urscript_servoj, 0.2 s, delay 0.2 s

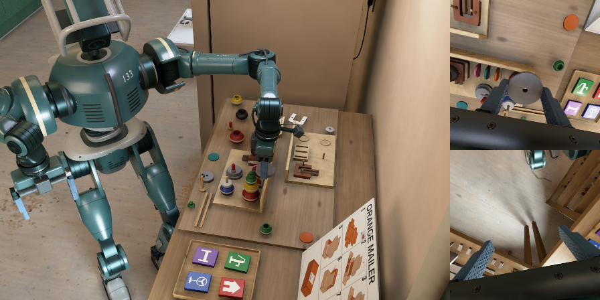R joints -21 135 29 112 -51 76 -143, 392 -278 261, 0 0 -100, 0 100 0, 110. L joints 96 52 -87 88 -86 97 81, 508 299 181, 0 -1 -100, 71 -71 1, 55. Torso joints 353. Base. Camera 1287 -308 1088, -65 39 -65, 53 85 -2
servoj([-0.3736, 2.3479, 0.5082, 1.9594, -0.8949, 1.3244, -2.4933]) # right
rq_move(0) # right
servoj([1.6720, 0.9060, -1.5263, 1.5315, -1.5064, 1.6907, 1.4180]) # left
rq_move(127) # left
set_torso([0.353])
set_base([0.000, 0.000, 0.0000])

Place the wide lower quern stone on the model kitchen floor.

servoj([-0.3789, 2.3468, 0.5044, 1.9662, -0.9019, 1.3140, -2.4892]) # right
servoj([1.6458, 1.1276, -1.5299, 1.5068, -1.5462, 1.6749, 1.1677]) # left
rq_move(138) # left
set_torso([0.357])
set_base([0.000, 0.000, -0.0004])
